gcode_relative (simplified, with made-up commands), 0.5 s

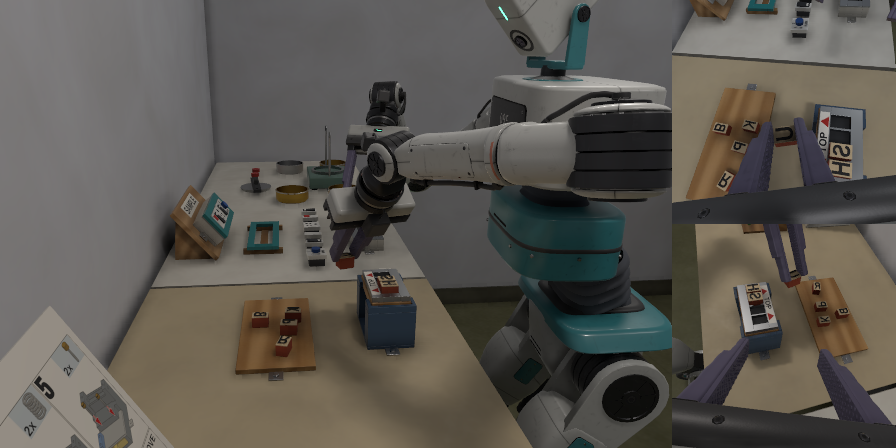R 389 -58 207, 17 65 -74, 97 -26 0, 86. L 439 119 163, 24 -60 -76, -93 -38 0, 26. Base. Camera 456 997 505, 0 -95 -31, -100 0 0

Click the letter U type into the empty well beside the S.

T2 G91 G1 X-64.3 Y-28.2 Z-13.1 A-0.1 B-0.2 C-13.4 S13.8
